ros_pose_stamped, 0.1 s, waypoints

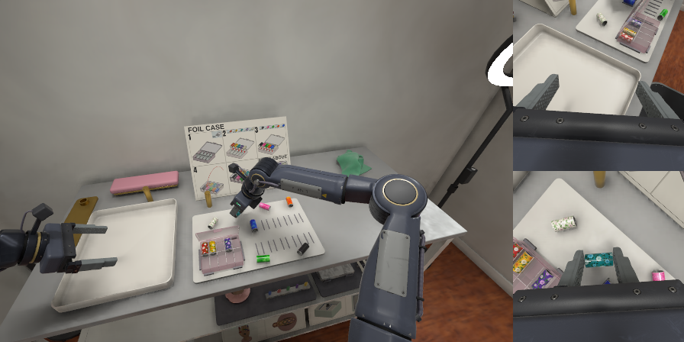R 591 -76 840, 32 34 -89, 72 -69 0, 40. L 472 283 915, 32 -69 -64, -91 -42 0, 110. Base. Camera 57 -19 1415, 77 -18 -61, -23 -97 0
right_pose: {position: {x: 0.5910, y: -0.0761, z: 0.8399}, orientation: {x: -0.892, y: -0.382, z: -0.220, w: 0.094}}
right_gripper: {position: 0.0402}
left_pose: {position: {x: 0.4719, y: 0.2834, z: 0.9149}, orientation: {x: 0.765, y: -0.485, z: 0.356, w: 0.228}}
left_gripper: {position: 0.1100}
base: {forward: 0.0000, left: 0.0000, turn_left: 0.000}

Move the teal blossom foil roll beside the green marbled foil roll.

right_pose: {position: {x: 0.5107, y: -0.1131, z: 0.8372}, orientation: {x: -0.741, y: -0.612, z: -0.211, w: 0.179}}
right_gripper: {position: 0.0366}
left_pose: {position: {x: 0.4716, y: 0.2829, z: 0.9151}, orientation: {x: 0.764, y: -0.487, z: 0.354, w: 0.229}}
base: {forward: -0.0002, left: 0.0001, turn_left: 0.001}
